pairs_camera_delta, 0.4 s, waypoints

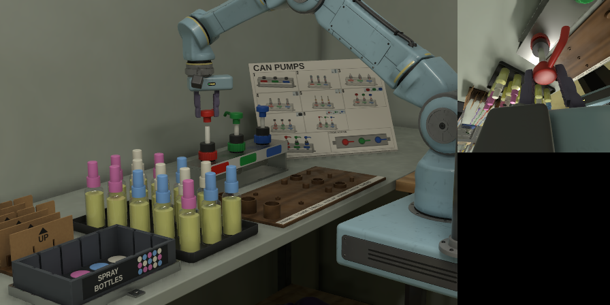R -68 -97 1830, 2 98 21, 98 -6 19, 32. Base. Camera 1298, -2 -97 -22

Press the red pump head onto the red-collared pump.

position x=+0 y=+20 z=+5 rotation rx=-0.1 ry=-0.1 rz=+0.1 grip=-10 | base forward=+0 left=+0 turn_left=+0.0
